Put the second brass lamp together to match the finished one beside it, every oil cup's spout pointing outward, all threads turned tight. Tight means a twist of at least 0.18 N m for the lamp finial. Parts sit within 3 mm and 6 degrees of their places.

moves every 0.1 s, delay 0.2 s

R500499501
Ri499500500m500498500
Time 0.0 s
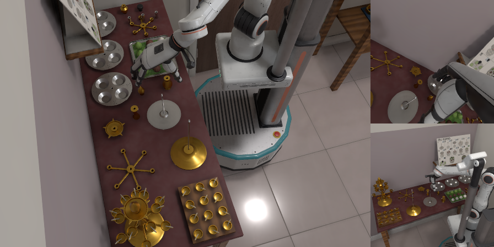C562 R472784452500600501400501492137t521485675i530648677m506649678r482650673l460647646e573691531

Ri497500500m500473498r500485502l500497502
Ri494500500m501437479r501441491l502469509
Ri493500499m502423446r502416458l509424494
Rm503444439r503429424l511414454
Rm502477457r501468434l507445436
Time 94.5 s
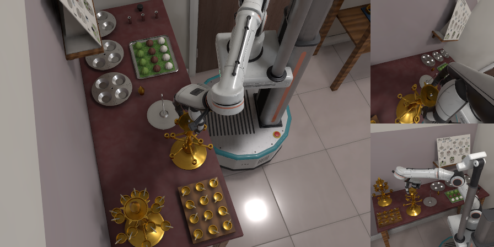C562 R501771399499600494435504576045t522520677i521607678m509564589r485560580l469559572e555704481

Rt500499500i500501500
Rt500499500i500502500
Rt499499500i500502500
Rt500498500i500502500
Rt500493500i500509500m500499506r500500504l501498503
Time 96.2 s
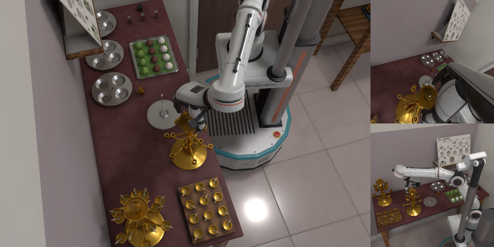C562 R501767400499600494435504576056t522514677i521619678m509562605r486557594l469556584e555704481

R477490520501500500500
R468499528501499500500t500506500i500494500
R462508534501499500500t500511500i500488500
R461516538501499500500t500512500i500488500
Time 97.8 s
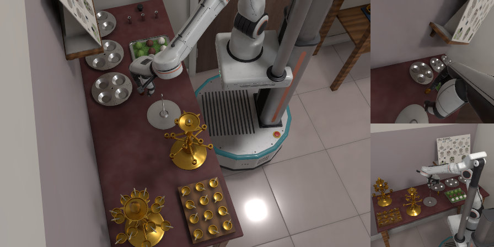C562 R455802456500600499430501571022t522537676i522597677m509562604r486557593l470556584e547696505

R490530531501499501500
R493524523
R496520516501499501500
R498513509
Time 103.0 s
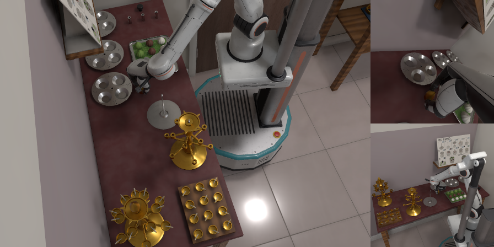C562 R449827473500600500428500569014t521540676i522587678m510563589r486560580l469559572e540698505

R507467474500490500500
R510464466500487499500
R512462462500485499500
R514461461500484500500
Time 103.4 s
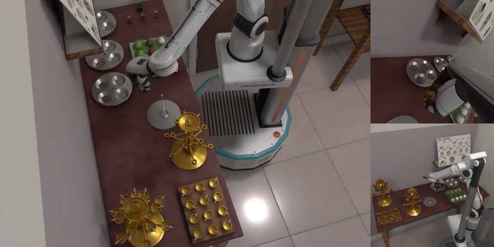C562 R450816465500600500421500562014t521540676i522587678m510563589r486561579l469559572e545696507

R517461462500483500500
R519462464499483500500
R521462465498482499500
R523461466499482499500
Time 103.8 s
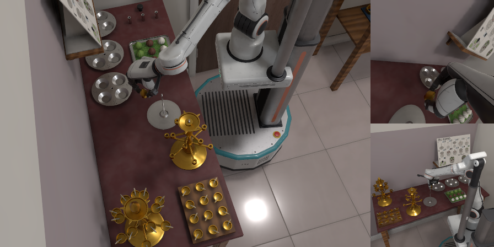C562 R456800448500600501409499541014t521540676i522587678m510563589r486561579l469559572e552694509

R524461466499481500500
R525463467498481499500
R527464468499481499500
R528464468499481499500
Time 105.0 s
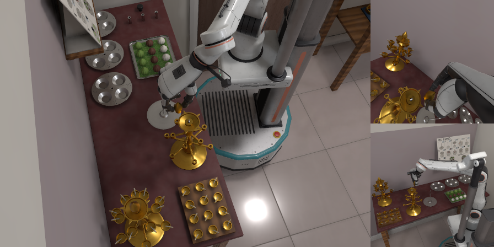C562 R495756404500600501408500461014t521540676i522587678m510563589r486561579l469559572e564692516

R509505494
R503503498499499499500
hold
hold
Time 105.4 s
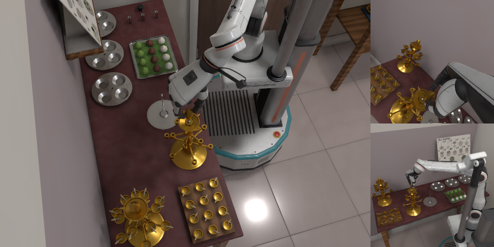C562 R501756399500600501412500453014t521540676i522587678m510563589r486561579l469559572e564692516

R500499501499500500500
hold
hold
R500500501
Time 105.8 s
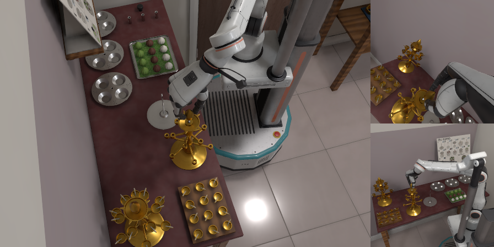C562 R501756398500600500412500453014t521540676i522587678m510563589r486561579l469559572e564692516

R500502501
R500504501
R500504501
R500504501
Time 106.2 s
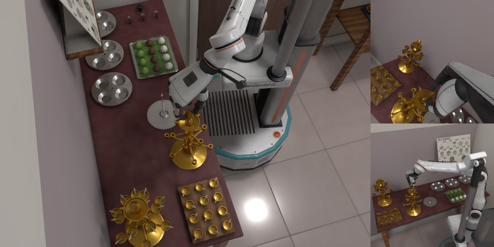C562 R501757398500600500412500453014t521540676i522587678m510563589r486561579l469559572e564692516

R500503501
R500503501
R501504501
R501504501
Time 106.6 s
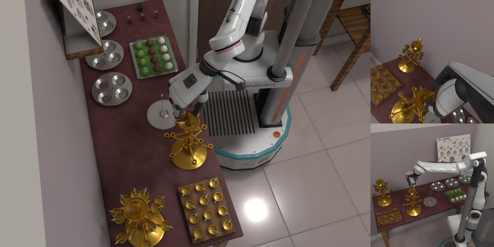C562 R501760398500600500412500453014t521540676i522587678m510563589r486561579l469559572e564692516

R500503501
R500503502
R500503502
R500502501
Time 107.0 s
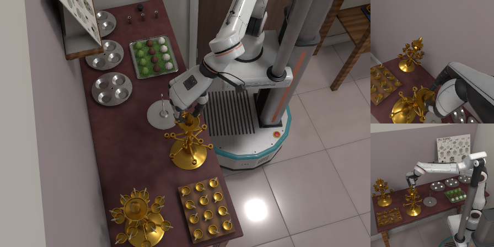C562 R501762398500600500412500453014t521540676i522587678m510563589r486561579l469559572e564692516

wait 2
Rt501503499i501497499m500500502r500499501l500500501
Rt500496500i500504500m500500503r500499503l500499502
Rt498496500i502505500m500499504r500499504l501499503
Rt491498500i508502500m500499504l501499503
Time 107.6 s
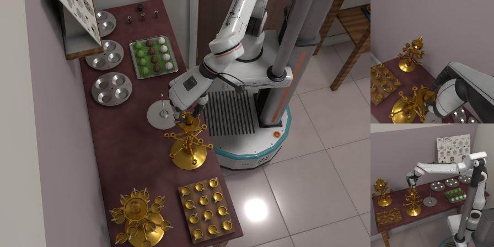C562 R501763398500600500412500453014t521540676i522587678m510563589r486561579l469559572e564692516

Rt484503500i514497500m500500503r500500503
Rt482508500i517492500m500500503l500500502
Rt488510500i512491500r500500502
Rt497510500i504491499m500500502l501500502
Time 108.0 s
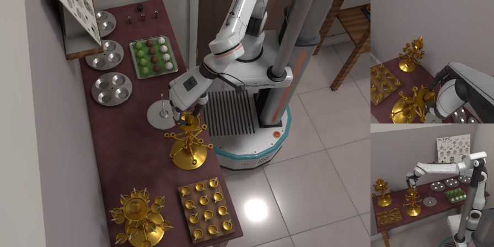C562 R501763398500600500412500453018t512537676i531590678m510563594r486560583l469558575e564692516

Rt504510499i496490498r500499502
Rt508509499i494490498m500500501
Rt508505500i495494499m500500501
Rt508504500i495496498
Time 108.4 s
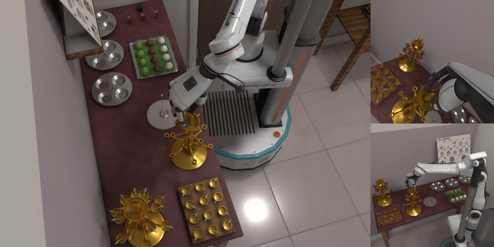C562 R501763398500600500412500453000t502549676i540578677m510563597r486559586l469558578e564692516

Rt509503500m500500501l500499501
Rt511503499i494497498
Rt512503499i493497498r500500501
Rt513504498i491496497
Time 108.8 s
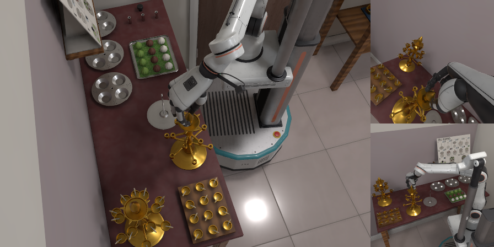C562 R501763398500600500412500453004t505547676i537580678m510563597r486559587l469558578e564692516

Rt513506498i492495497
Rt512507498i493494498m500500501
Rt510508498
Rt505499500i497501500
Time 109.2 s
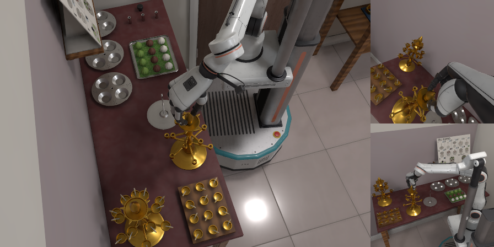C562 R501763398500600500412500453012t514541676i528585678m510563598r486559587l469557579e564692516

Rt503496500i499504500
Rt501496500i500505500
Rt495498500i505503500
Rt487502500i512499500
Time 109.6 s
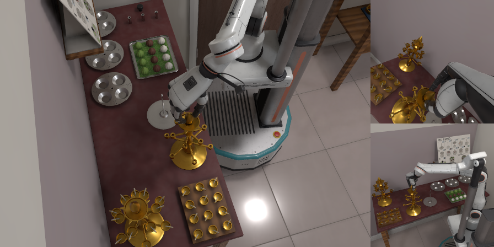C562 R501763398500600500412500453016t520538677i522588678m510563599r486559587l469557579e564692516

Rt482507500i517493500
Rt484510499i515491499
Rt493510499i507491499
Rt502510499i499491498
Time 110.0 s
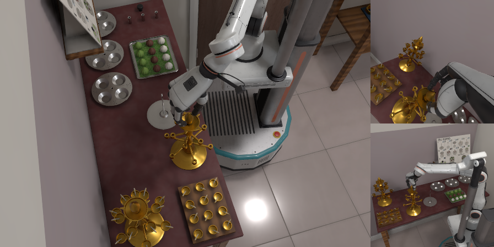C562 R501763398500600500412500453014t505540677i538587678m510563599r486559587l469557579e564692516

Rt507509500i494490498
Rt508506500
Rt508504500i495495499
R500500501t509504499i495496498
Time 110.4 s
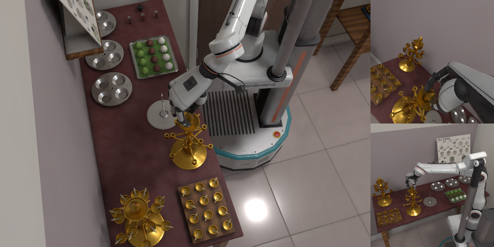C562 R501763398500600500412500453000t503549676i540578677m510563599r486559587l469557579e564692516

Rt510503499i494497498
Rt511503499i493497498
Rt512504499i492497498
Rt513505498i492496497
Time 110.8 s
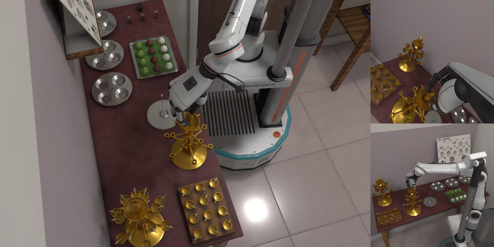C562 R501763398500600500412500453005t505546676i536580678m510563599r486559587l469557579e564692516

Rt513507498i493494497
Rt511508498i494493498
Rt506500500i496501500
Rt503497500i498503500
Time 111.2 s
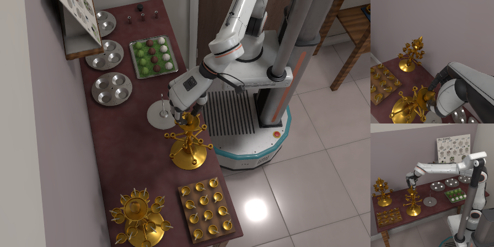C562 R501763398500600500412500453012t515541676i526586678m510563599r486559587l469557579e564692516

Rt502496500i500505500
Rt498497500i503503500
Rt491500500i510500500
Rt484505500i516495500
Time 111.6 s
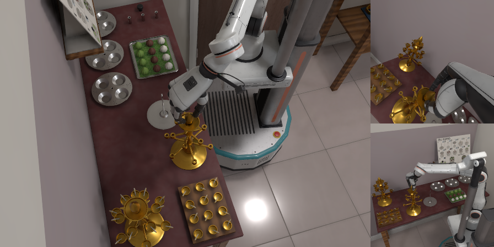C562 R501763398500600500412500453017t520538676i522589678m510563599r486559587l469557579e564692516

Rt483509500i516491500
Rt489510499i509491499
Rt498510500i501491499
Rt505510499i495491498
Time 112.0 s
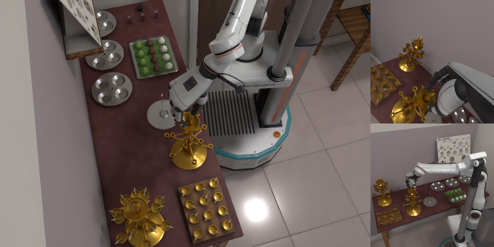C562 R501763398500600500412500453013t505541677i539586678m510563599r486559587l469557579e564692516

Rt507509499i494491498
Rt508505500i496495499
Rt509504500i496496498
Rt510503500i495496498
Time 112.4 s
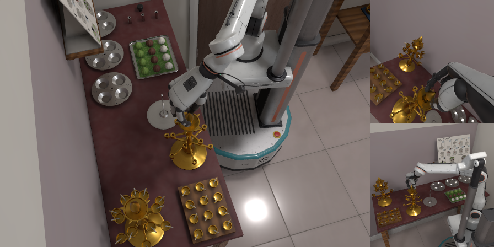C562 R501763398500600500412500453000t503549676i538578678m510563599r486559587l469557579e564692516

Rt511503499i493497498
Rt512503498i492497497
Rt513504498i492496497
Rt513506498i493495497
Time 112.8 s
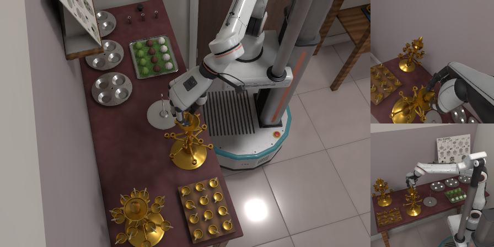C562 R501763398500600500412500453006t506545677i535581678m510563599r486559587l469557579e564692516

Rt512507498i494493498
Rt510509498
Rt504499500i497502500
Rt502496500i499505500
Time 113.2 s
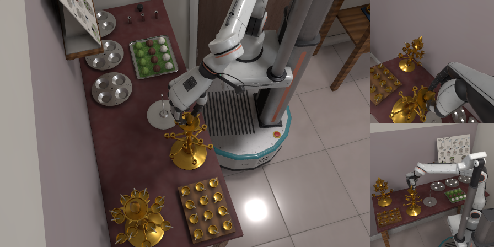C562 R501763398500600500412500453013t518540676i524586678m510563599r486559587l469557579e564692516

Rt500496500i501505500
Rt494498500i507502500
Rt486503500i514497500
Rt482508500i517492500
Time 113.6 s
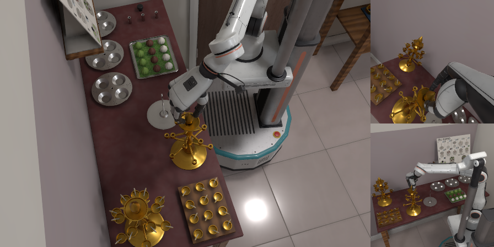C562 R501763398500600500412500453019t520537677i523591678m510563599r486559587l469557579e564692516

Rt486510500i512490500
Rt495510499i505491499
Rt503510499i497491498
Rt507509499i494491498
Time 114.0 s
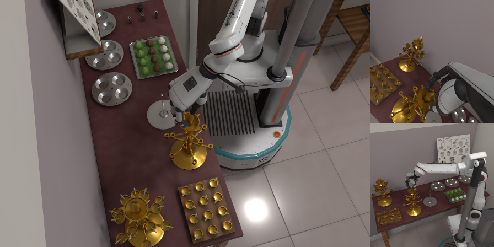C562 R501763398500600500412500453010t502543677i541584678m510563599r486559587l469557579e564692516

Rt508505500i495494499
Rt508504500i496495499
Rt509503500i495496498
Rt510503499i494497497
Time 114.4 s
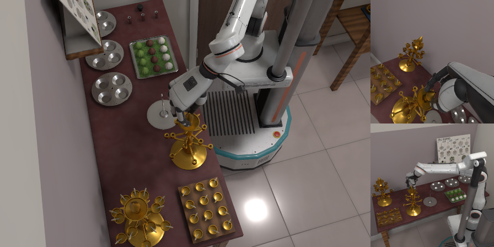C562 R501763398500600500412500453001t503548676i538578678m510563599r486559587l469557579e564692516

Rt512504498i493497497
Rt512504498i492496497
Rt513505498i492495497
Rt512507498i493494497
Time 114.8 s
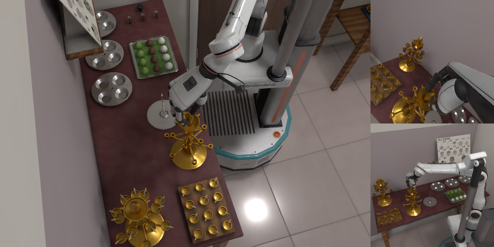C562 R501763398500600500412500453007t508544676i534582678m510563599r486559587l469557579e564692516

Rt511508498i495493498
Rt505500500i496501500
Rt503497500i498504500
Rt502496500i500505500
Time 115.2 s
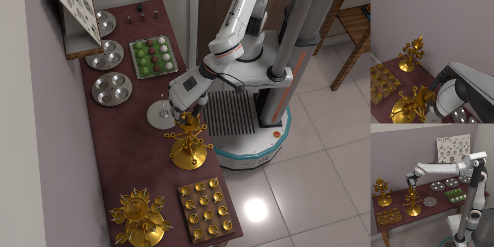C562 R501763398500600500412500453013t518540676i523586677m510563599r486559587l469557579e564692516

Rt497497500i504503500
Rt488501500i511499500
Rt482506500i516494500
Rt483510500i516491500
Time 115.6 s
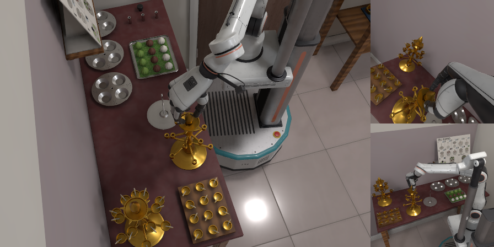C562 R501763398500600500412500453020t520536676i523591678m510563599r486559587l469557579e564692516

Rt492510500i509491500
Rt501510500i501491499
Rt507510499i495490498
Rt508508499i494491498
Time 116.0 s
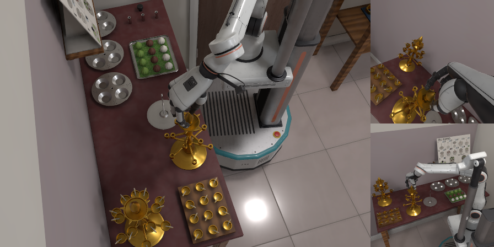C562 R501763398500600500412500453007t500545677i542582678m510563599r486559587l469557579e564692516

Rt508505499i495495498
Rt508504500i495496498
Rt510503499i494497497
Rt511503499i493497498
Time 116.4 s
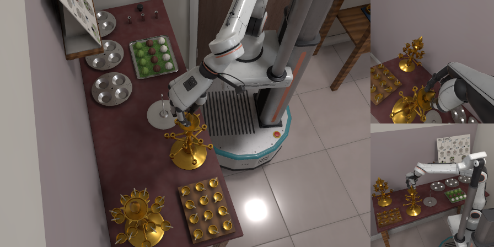C562 R501763398500600500412500453000t503549676i539578678m510563599r486559587l469557579e564692516

Rt513503498i492497497
Rt513505498i492495497
Rt513507498i493494497
Rt511508498i494493498
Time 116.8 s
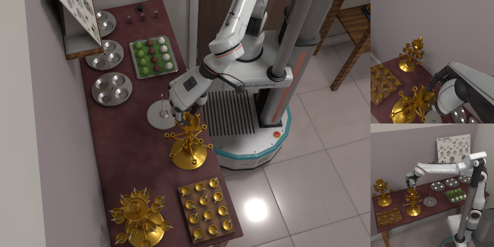C562 R501763398500600500412500453010t511542676i531584678m510563599r486559587l469557579e564692516

hold
Rt504498500i498503500
Rt502496500i500505500
Rt499496500i502505500
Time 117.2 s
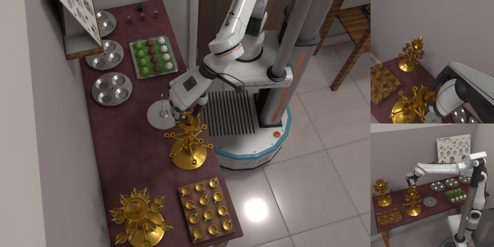C562 R501763398500600500412500453014t520540677i522586678m510563599r486559587l469557579e564692516

Rt492499500i508501500
Rt484504500i514496500
Rt482509500i517491500
Rt487510500i511491500
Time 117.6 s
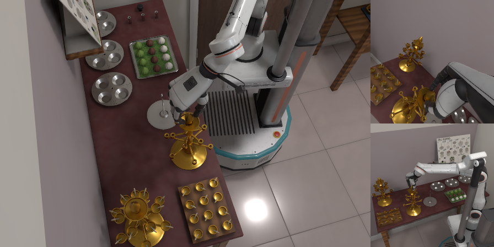C562 R501763398500600500412500453020t518536677i525591678m510563599r486559587l469557579e564692516

Rt497509499i503491499
Rt504509499i496491498
Rt508509499i494491498
Rt508505500i495494499
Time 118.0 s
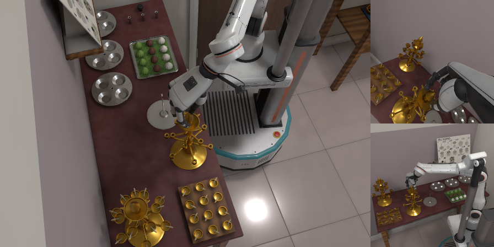C562 R501763398500600500412500453005t501546677i542581678m510563599r486559587l469557579e564692516

Rt508504500i496495498
Rt509503500i495496498
Rt511503499i494497497
Rt512503498i493497497
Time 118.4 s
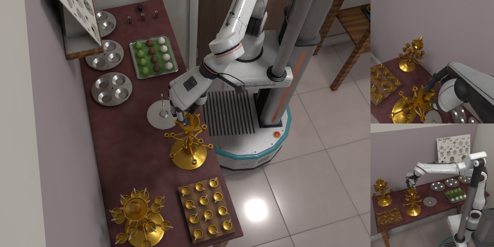C562 R501763398500600500412500453002t504548676i538579678m510563599r486559587l469557579e564692516

Rt513504498i492496497
Rt513506498i492495498
Rt512507498i493494498
R501499501t510508498
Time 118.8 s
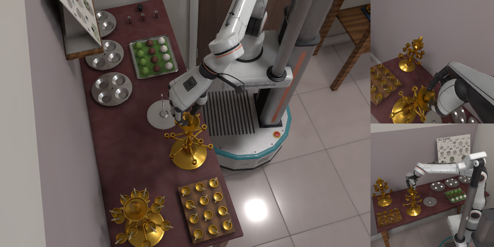C562 R501763398500600500412500453010t511542676i531584678m510563599r486559587l469557579e564692516

Rt505499500i497501500
Rt503496500i499504500
Rt501496500i500505500
Rt495498500i505503500
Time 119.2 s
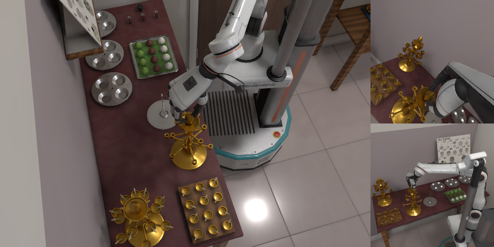C562 R501763398500600500412500453014t519540676i523586678m510563599r486559587l469557579e564692516

Rt487502500i512499500
Rt482507500i517493500
Rt484510500i514491500
Rt493510499i507491499
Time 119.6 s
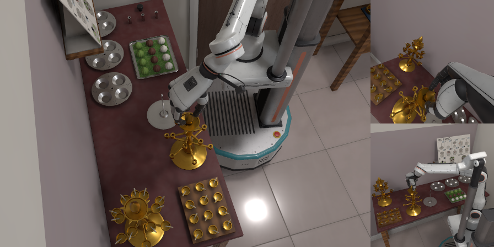C562 R501763398500600500412500453019t515537676i528591678m510563599r486559587l469557579e564692516

Rt502510499i499491498
Rt507509499i494490498
Rt508506500
Rt508504500i495495499
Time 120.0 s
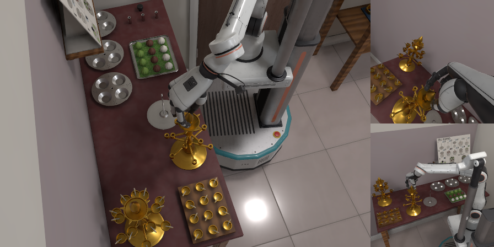C562 R501763398500600500412500453002t501548676i541579677m510563599r486559587l469557579e564692516

Rt509504500i495496498
Rt510503499i494497497
Rt511503499i493497497
Rt513504498i493496497
